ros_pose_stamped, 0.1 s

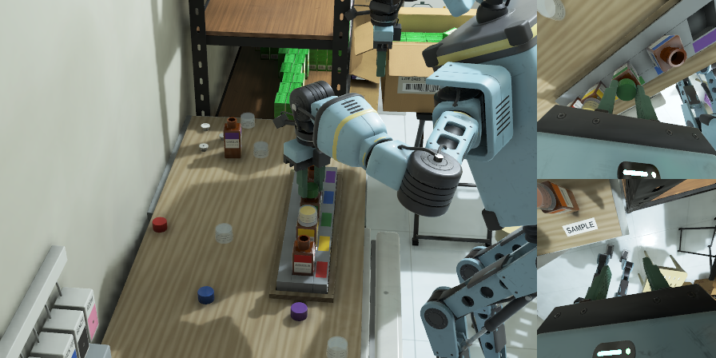R 398 -4 180, -1 0 -100, 50 -86 0, 56. L 275 500 127, 0 0 -100, -32 -95 0, 31. Base. Camera -514 1706 1102, 50 -67 -55, -80 -59 -1
right_pose: {position: {x: 0.3980, y: -0.0039, z: 0.1800}, orientation: {x: 0.966, y: 0.260, z: -0.003, w: 0.000}}
right_gripper: {position: 0.0562}
left_pose: {position: {x: 0.2749, y: 0.4999, z: 0.1272}, orientation: {x: 0.987, y: -0.161, z: 0.000, w: 0.001}}
left_gripper: {position: 0.0311}
base: {forward: 0.0000, left: 0.0000, turn_left: 0.000}

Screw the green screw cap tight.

right_pose: {position: {x: 0.3981, y: -0.0038, z: 0.1800}, orientation: {x: 0.966, y: 0.260, z: -0.003, w: 0.001}}
left_pose: {position: {x: 0.2751, y: 0.4997, z: 0.1262}, orientation: {x: 0.918, y: -0.397, z: -0.003, w: -0.002}}
left_gripper: {position: 0.0250}
base: {forward: -0.0001, left: 0.0000, turn_left: 0.000}
